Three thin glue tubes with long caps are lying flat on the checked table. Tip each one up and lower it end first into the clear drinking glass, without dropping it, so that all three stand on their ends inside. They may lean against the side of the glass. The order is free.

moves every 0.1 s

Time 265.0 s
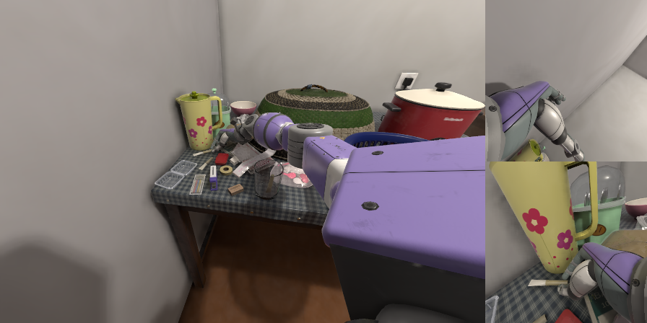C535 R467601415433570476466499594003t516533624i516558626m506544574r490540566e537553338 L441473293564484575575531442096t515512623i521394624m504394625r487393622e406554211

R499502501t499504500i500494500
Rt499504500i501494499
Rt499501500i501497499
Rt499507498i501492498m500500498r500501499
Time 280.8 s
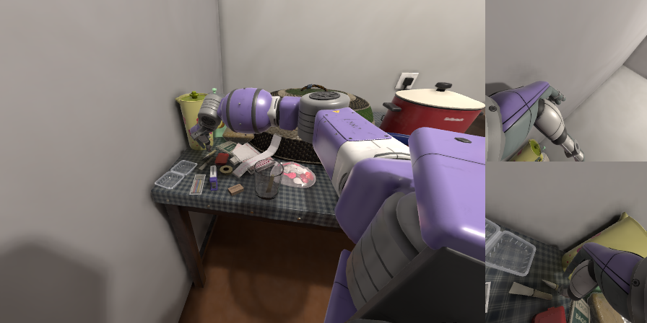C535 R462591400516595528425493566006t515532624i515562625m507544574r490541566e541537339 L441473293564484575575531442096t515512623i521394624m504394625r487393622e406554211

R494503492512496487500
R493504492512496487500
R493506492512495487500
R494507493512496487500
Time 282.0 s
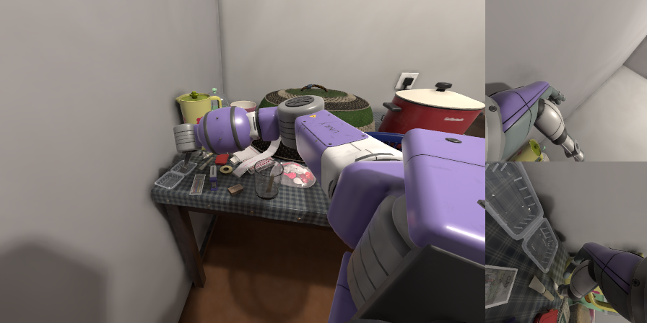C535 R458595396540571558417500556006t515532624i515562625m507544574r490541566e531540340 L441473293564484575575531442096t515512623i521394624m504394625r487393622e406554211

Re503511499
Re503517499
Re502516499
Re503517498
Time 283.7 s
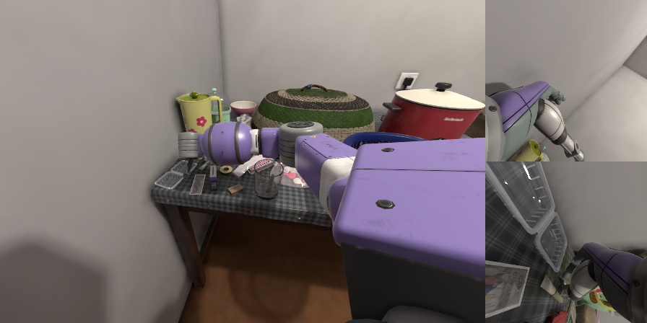C535 R459601397540570559417500556006t515532624i515562625m507544574r490541566e532552338 L441473293564484575575531442096t515512623i521394624m504394625r487393622e406554211

Rt500504500i500497500
hold
Rt500504500i500496500
Rt500504500i500496500
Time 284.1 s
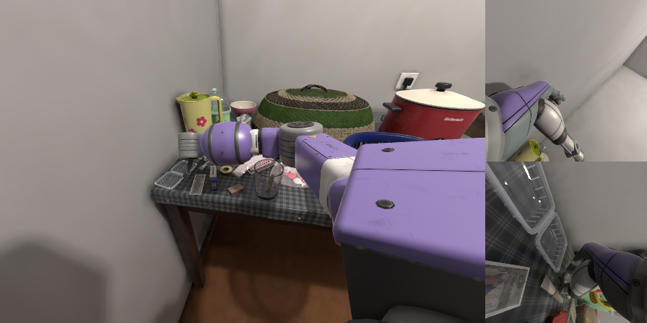C535 R459601397540571559417500556001t515535624i516559625m507544574r490541566e532552338 L441473293564484575575531442096t515512623i521394624m504394625r487393622e406554211

Rt500504500i500496500
Rt500504500i501496500
Rt500502499i500497499
Rt501504498i501495498m500500497r500500497
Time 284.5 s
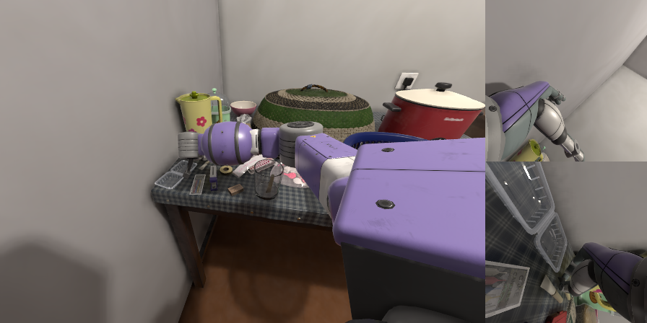C535 R459601397540570559417500556000t515537625i516557626m507544574r490541566e532552338 L441473293564484575575531442096t515512623i521394624m504394625r487393622e406554211

R500501500
Rt501507498i501494498m500500497r500500497
Rm500500497r500500497
Rm500500497
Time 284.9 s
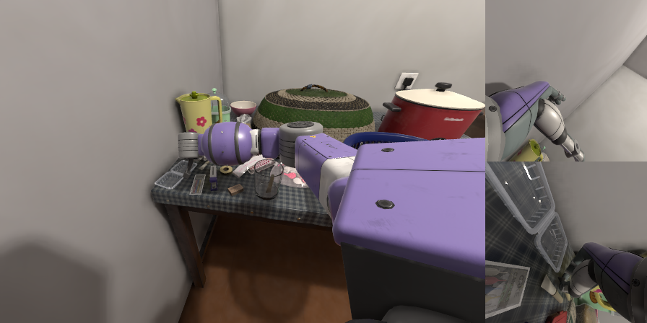C535 R459601397540570559417500556000t515538624i516556625m507544570r490541562e532552338 L441473293564484575575531442096t515512623i521394624m504394625r487393622e406554211

Rt501506499m500500497r500500497
R500497500
R500492500
R500489500
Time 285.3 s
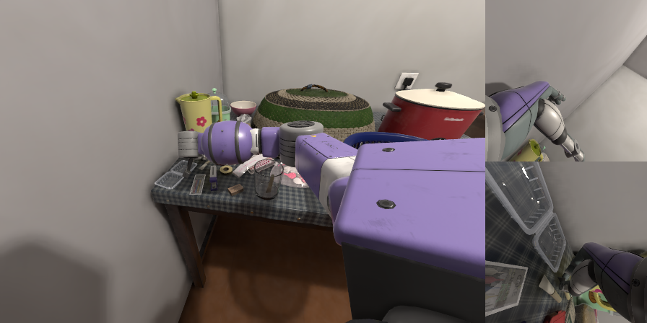C535 R459599397540570559417500556000t515538624i516556625m507544568r490541559e532552338 L441473293564484575575531442096t515512623i521394624m504394625r487393622e406554211

R500488500
R500491500
hold
hold
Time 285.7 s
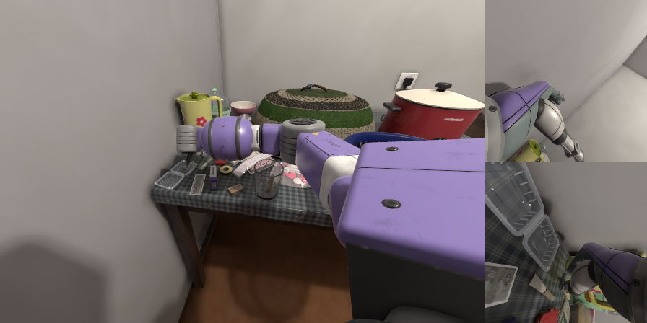C535 R459596397540571559417500556000t515538624i516556625m507544568r490541559e533551338 L441473293564484575575531442096t515512623i521394624m504394625r487393622e406554211

hold
R500499500
R502493499498501502500
R504485498496502504500
R508477495494503506500
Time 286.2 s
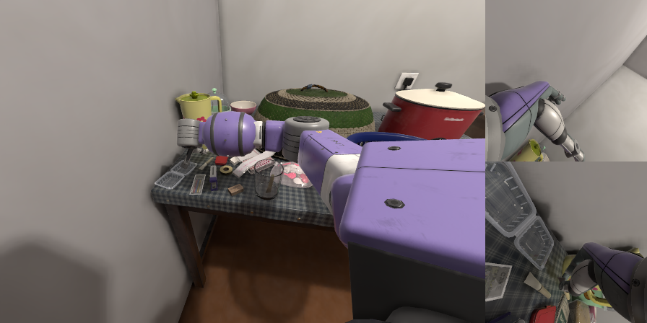C535 R460593396539573556418499557000t515538624i516556625m507544568r490541559e534550339 L441473293564484575575531442096t515512623i521394624m504394625r487393622e406554211

R511471491492504508500
R516468488490505511500
R521468485489506512500
R523466484488506512500
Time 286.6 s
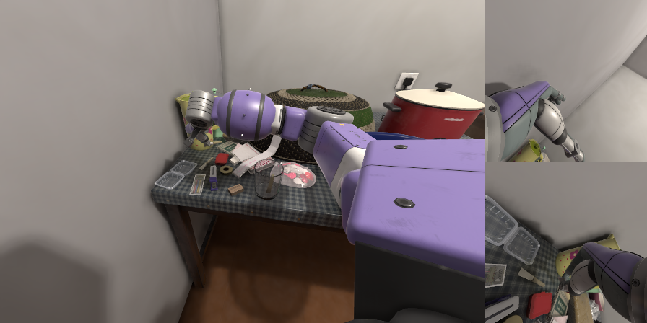C535 R467579389529587541424495564000t515538624i516556625m507544568r490541559e544544339 L441473293564484575575531442096t515512623i521394624m504394625r487393622e406554211

R523466483488506512500
R523468483488506512500
R524468483488507513500
R523472484488506512500
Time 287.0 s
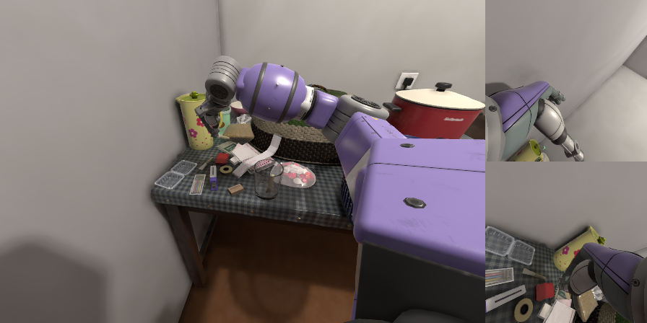C535 R477565381514596523431493572000t515538624i516556625m507544568r490541559e556539336 L441473293564484575575531442096t515512623i521394624m504394625r487393622e406554211

R524475484488506512500
R524479483488506512500
R525483482488506512500
R526487481488506512500
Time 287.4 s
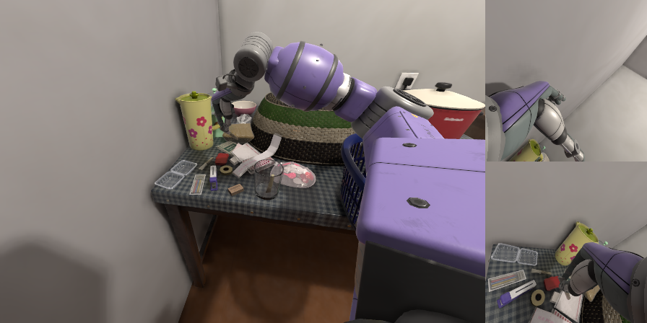C535 R487557373497600506439494579000t515538624i516556625m507544568r490541559e569534331 L441473293564484575575531442096t515512623i521394624m504394625r487393622e406554211

R526491481488506513500
R525494481488506513500e534492476
R526497481488506512500e532495474
R526499482488506512500
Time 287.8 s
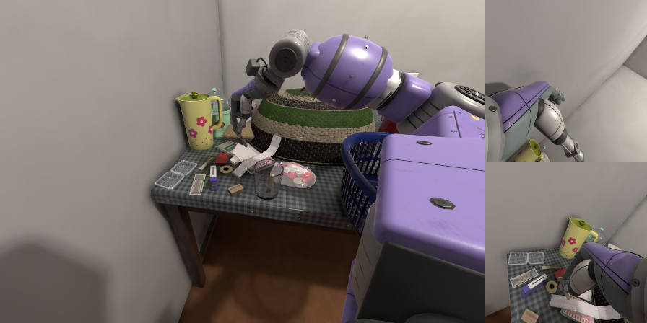C535 R497554364478597490447497585000t515538624i516556625m507544568r490541559e584531320 L441473293564484575575531442096t515512623i521394624m504394625r487393622e406554211

R527500481488506512500
R526501481488506512500
R525501481488505512500
R525502481489505512500
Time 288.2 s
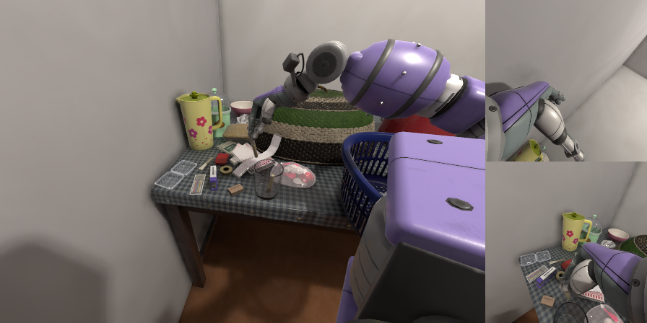C535 R507554355460588476455503589000t515538624i516556625m507544568r490541559e597529305 L441473293564484575575531442096t515512623i521394624m504394625r487393622e406554211

R523502483490505511500
R518501486491504509500
R514501489493503506500
R508501494496501503500
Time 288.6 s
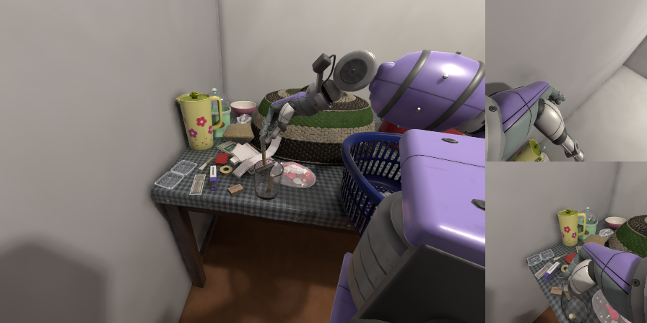C535 R514555349448580470460508591000t515538624i516556625m507544568r490541559e604531293 L441473293564484575575531442096t515512623i521394624m504394625r487393622e406554211

R503500498499500501500e501505498
hold
hold
R499508501501500499500
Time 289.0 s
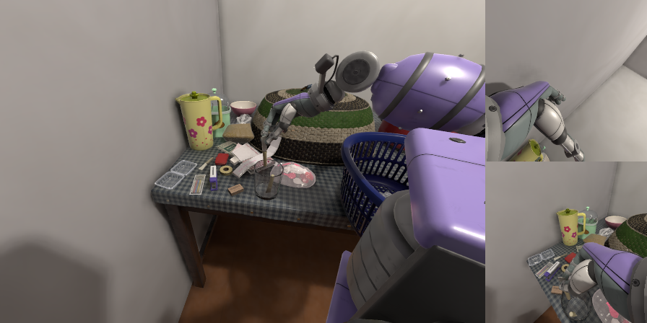C535 R514555349447579470459508591000t515538624i516556625m507544568r490541559e604533292 L441473293564484575575531442096t515512623i521394624m504394625r487393622e406554211

R499518501
R499526501502500499500
R500530501
R500533501
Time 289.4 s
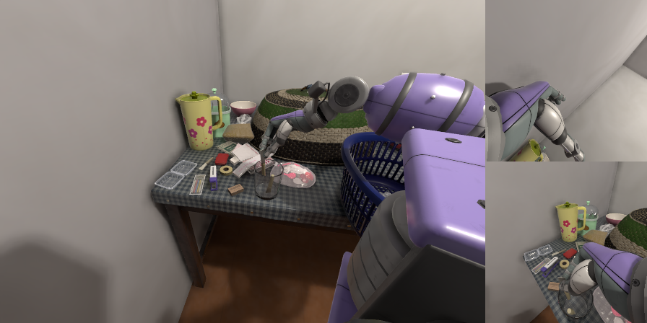C535 R514567349448581471459507591000t515538624i516556625m507544568r490541559e605533291 L441473293564484575575531442096t515512623i521394624m504394625r487393622e406554211

R500532500e501506498
R500528500
R500522500
R500516500
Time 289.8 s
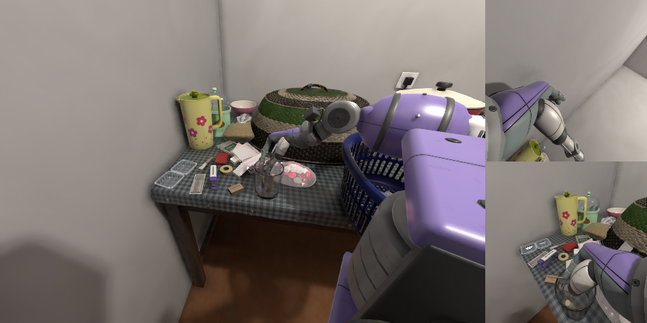C535 R514577349448581471459507591000t515538624i516556625m507544568r490541559e605534291 L441472293564484575575531442096t515512623i521394624m504394625r487393622e406553211

R500512500
hold
R500502500
R500500500
hold
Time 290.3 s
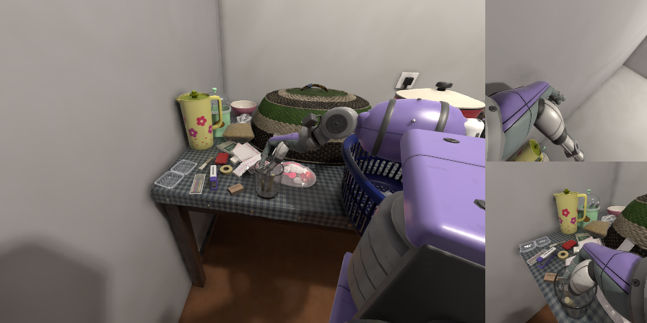C535 R514579349448581471459507591000t515538624i516556625m507544568r490541559e605534291 L441472293564484575575531442096t515512623i521394624m504394625r487393622e406553211

Rt501504499i500496499m500500499r500501500
Rt500501500i500499500
Rt500499500i500501500m500500501r500499500
Rt500499500m500500501r500499500
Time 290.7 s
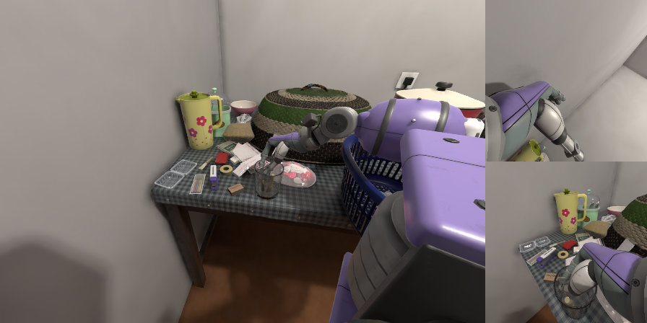C535 R514579349448581471459507591000t515537625i516558626m507544568r490541559e605534291 L441472293564484575575531442096t515512623i521394624m504394625r487393622e406553211

Rt500498500i500502500
Rt500498500i500502500
Rt500497500i499503500
Rt500497500m500500502r500500503
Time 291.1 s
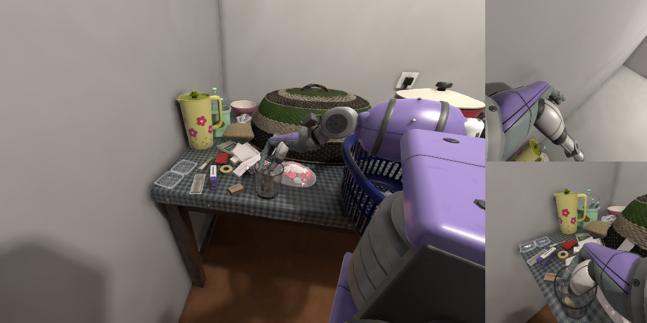C535 R514579349448581471459507591002t515534625i516560626m507544568r490541559e605534291 L441472293564484575575531442096t515512623i521394624m504394625r487393622e406553211

Rm500499503r500500505
Rm500499504r500500505
hold
Rm499500502r500500502
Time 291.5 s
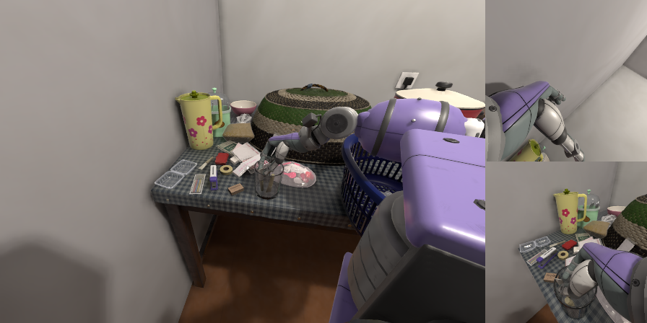C535 R514579349448581471459507591004t515533625i515561626m507543572r490540565e605534291 L441472293564484575575531442096t515512623i521394624m504394625r487393622e406553211

Rm499501502
hold
R500499500
R500493500
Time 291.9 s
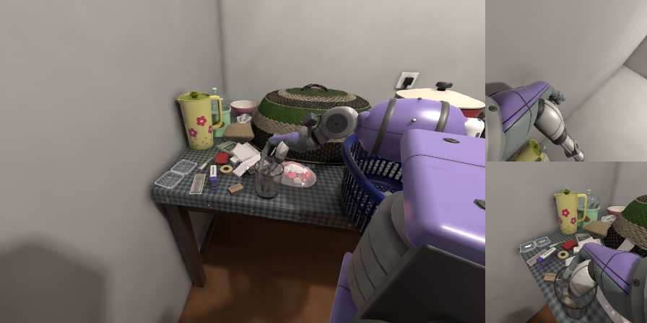C535 R514579349448581471459507591004t515533625i515561626m506544574r490540566e605534291 L441472293564484575575531442096t515512623i521394624m504394625r487393622e406553211

R500484500500499500500
R499475501501498500500
R496469504501498500500
R483472514502494499500e488501526
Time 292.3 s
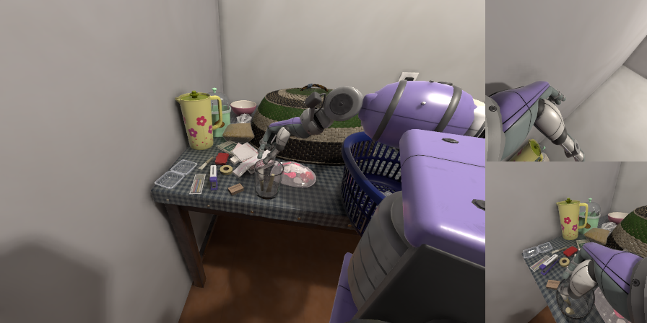C535 R513568351450581471457506590004t515533625i515561626m506544574r490540566e605533292 L441472293564484575575531442096t515512623i521394624m504394625r487393622e406553212

R470480525503489498500e476502545
R461489533504487497500e467502553
R458496535504486497500
R457502534505485498500
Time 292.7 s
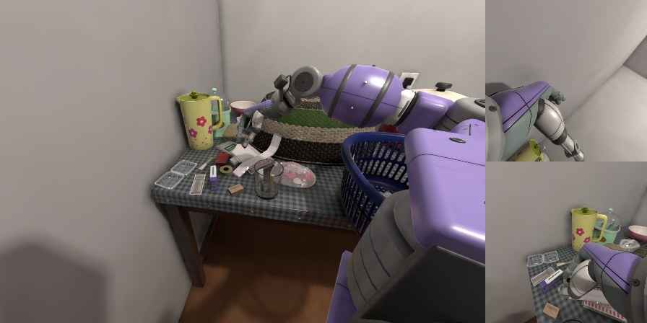C535 R499564363458584466442504581004t515533625i515561626m506544574r490540566e592534313 L441473293564484575575531442096t515512623i521394624m504394625r487393622e406554211

R456510533505485498500
R457517532506484497500
R459523530506484497500
R460527528506484497500
